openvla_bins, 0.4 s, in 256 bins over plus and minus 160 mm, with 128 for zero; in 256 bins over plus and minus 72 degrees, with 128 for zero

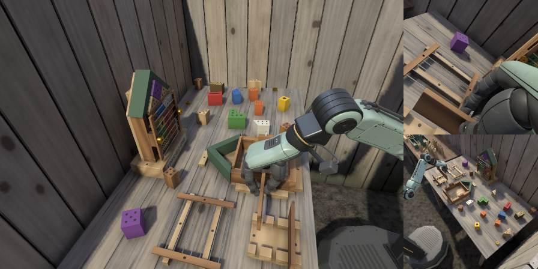R 157 139 597, 11 79 60, -95 -10 29, 3, tips 19 45 148, 31 67 150, 7 68 149, -13 52 68. Base. Camera 637, -10 -80 -59

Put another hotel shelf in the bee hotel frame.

115 74 194 130 128 128 0 128 128 128 128 128 128 128 128 128 128 128 128 128 128 128
